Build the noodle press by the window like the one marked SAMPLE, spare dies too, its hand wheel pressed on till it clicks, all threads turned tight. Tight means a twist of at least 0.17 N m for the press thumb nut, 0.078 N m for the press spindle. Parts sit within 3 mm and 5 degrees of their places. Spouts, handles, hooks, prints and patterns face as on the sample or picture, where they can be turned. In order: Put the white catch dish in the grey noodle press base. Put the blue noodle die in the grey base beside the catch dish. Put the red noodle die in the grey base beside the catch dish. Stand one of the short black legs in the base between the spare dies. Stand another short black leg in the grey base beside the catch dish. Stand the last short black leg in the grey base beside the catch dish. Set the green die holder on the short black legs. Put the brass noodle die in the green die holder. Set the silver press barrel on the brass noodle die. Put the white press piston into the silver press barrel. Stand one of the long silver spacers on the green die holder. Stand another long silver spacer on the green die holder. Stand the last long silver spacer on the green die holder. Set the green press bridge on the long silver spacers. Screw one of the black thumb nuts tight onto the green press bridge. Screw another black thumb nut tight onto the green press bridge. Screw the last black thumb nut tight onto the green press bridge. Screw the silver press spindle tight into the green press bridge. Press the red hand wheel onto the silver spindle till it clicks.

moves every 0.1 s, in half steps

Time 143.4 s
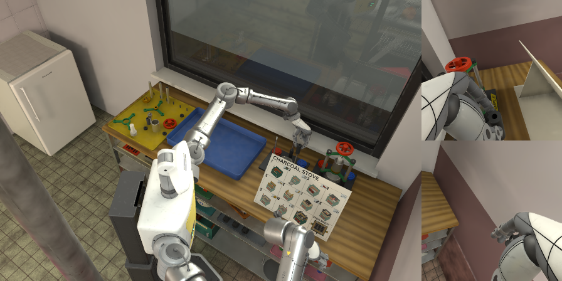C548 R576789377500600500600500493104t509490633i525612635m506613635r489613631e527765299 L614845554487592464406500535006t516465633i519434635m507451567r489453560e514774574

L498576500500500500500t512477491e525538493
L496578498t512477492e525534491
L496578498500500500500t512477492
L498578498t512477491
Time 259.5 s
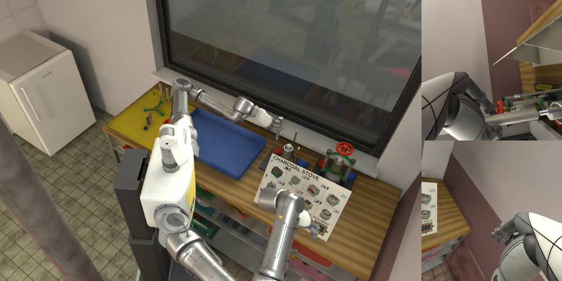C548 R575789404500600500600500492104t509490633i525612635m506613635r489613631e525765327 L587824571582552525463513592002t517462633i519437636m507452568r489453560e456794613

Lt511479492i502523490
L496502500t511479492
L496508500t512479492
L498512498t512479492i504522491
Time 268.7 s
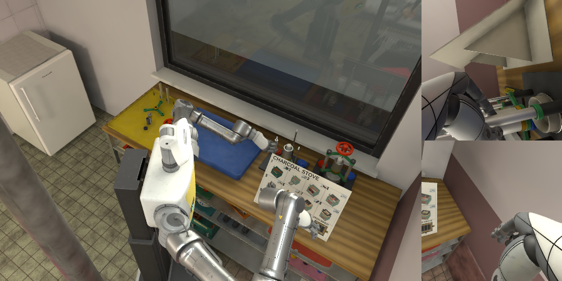C548 R575789405500600500600500492104t509490633i525612635m506613635r489613631e525765327 L587867571580553528463508593006t516466634i517434636m507452568r489453560e456825605

Lt499506500i499492499m500500502r500502503
Lt499505500i499494499m500500505r500503507
Lt500502500m500503506r500503507
L498494498m500501507r500501506
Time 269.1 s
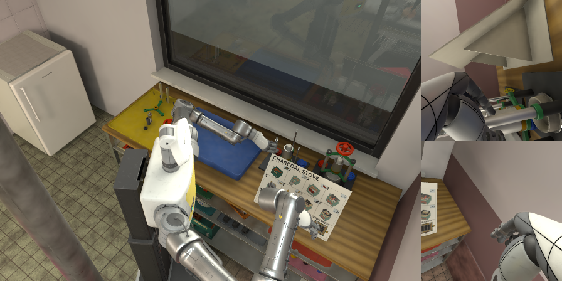C548 R575789405500600500600500492104t509490633i525612635m506613635r489613631e525765327 L587867571580553528463508593013t515471634i516427635m507454573r489457567e456825605

L498476498i500501500m500499505r500500504
L498450500m500499504
L502420500r500500502
L508406503498500502500t499504500i499497500m500500502
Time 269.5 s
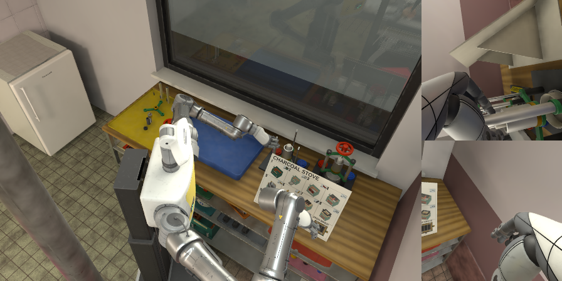C548 R575789405500600500600500492104t509490633i525612635m506613635r489613631e525765327 L588854572580553527463508593013t515470634i517428635m507453578r489457571e457818608

L517416508493494509500m500500502
L527438513484488514500i500497500e542436519
L531456513480484518500e547446513
L527470513478482522500e543448511
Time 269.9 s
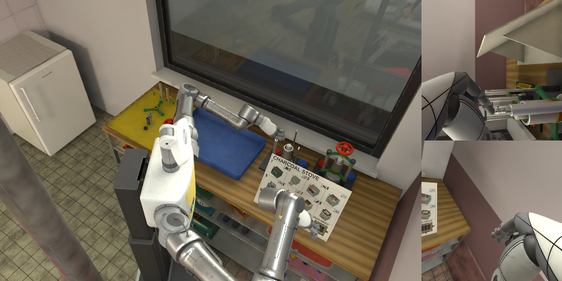C548 R575789405500600500600500492104t509490633i525612635m506613635r489613631e525765327 L593843574571565527454514588019t515474634i516425635m507453580r489457571e464803612

L523476513475482523500e547446507
L523480511475482523500
L521482510475482523500
L521482510475482523500
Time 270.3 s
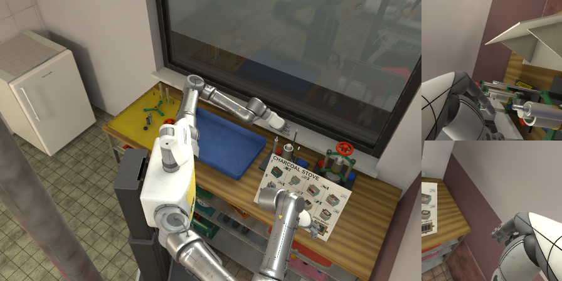C548 R575789405500600500600500492104t509490633i525612635m506613635r489613631e525765327 L598841577555581522440519578019t515474634i517424635m507453580r489457571e473791614

L521482512475482523500
L521482512475480523500
L521482512475480523500
L519482512475482523500
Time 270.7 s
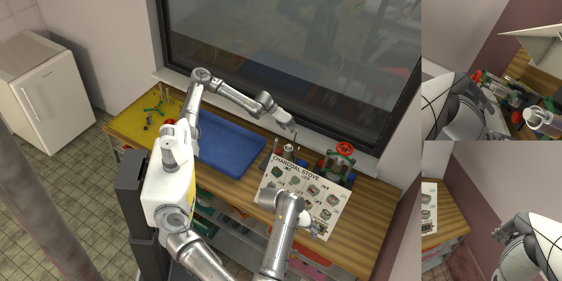C548 R575789405500600500600500492104t509490633i525612635m506613635r489613631e525765327 L602838580537592512426521564019t515474634i517424635m507453580r489457571e482779612

L519482512475482523500
L519484510475482523500
L521486510475482523500
L521486512477482524500
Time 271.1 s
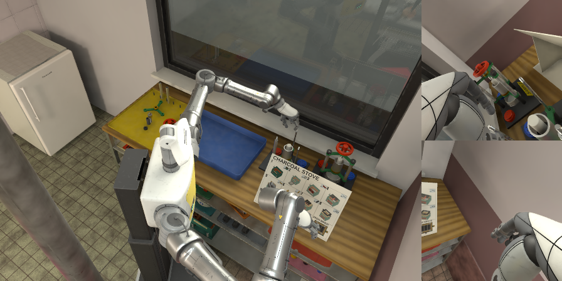C548 R575789405500600500600500492104t509490633i525612635m506613635r489613631e525765327 L606836582519598498415518550019t515474634i517424635m507453580r489457571e489781611

L521486512477482524500
L521484512475482523500
L523484515475480523500
L525484515477482524500
